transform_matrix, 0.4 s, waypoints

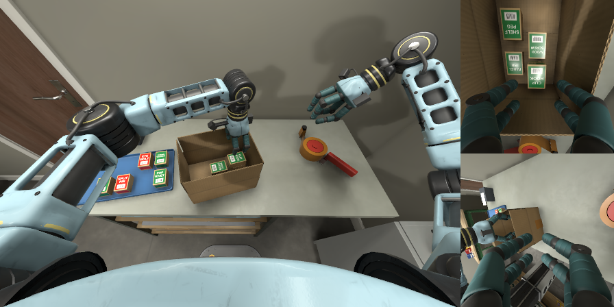R 510 -273 283, 0 62 -79, 0 -79 -62, 14, tips 19 -15 131, 19 15 131, -19 15 131, -19 -15 131. L 481 -23 173, 1 0 -100, 96 28 1, 58, tips 19 37 131, 19 -37 131, -19 -37 131, -19 37 131. Base. Head 0 55. Camera 127 -2 615, 57 0 -82, 0 -100 0
right matrix: 1.000 -0.004 0.004 0.510 -0.006 -0.785 0.619 -0.273 0.001 -0.619 -0.785 0.283; gripper: 0.014; thumb: 0.019 -0.015 0.131; index: 0.019 0.015 0.131; middle: -0.019 0.015 0.131; ring: -0.019 -0.015 0.131
left matrix: -0.285 0.959 0.008 0.481 0.959 0.285 -0.005 -0.023 -0.007 0.006 -1.000 0.173; gripper: 0.058; thumb: 0.019 0.037 0.131; index: 0.019 -0.037 0.131; middle: -0.019 -0.037 0.131; ring: -0.019 0.037 0.131
base: 0.000 0.000 0.000
head: 0.001 0.960

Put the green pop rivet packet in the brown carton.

right matrix: 1.000 -0.004 0.005 0.510 -0.006 -0.787 0.617 -0.274 0.001 -0.617 -0.787 0.283
left matrix: -0.648 0.762 0.000 0.455 0.762 0.648 -0.004 0.094 -0.003 -0.002 -1.000 0.223; index: 0.019 -0.036 0.131; middle: -0.019 -0.036 0.131
head: 0.000 0.956
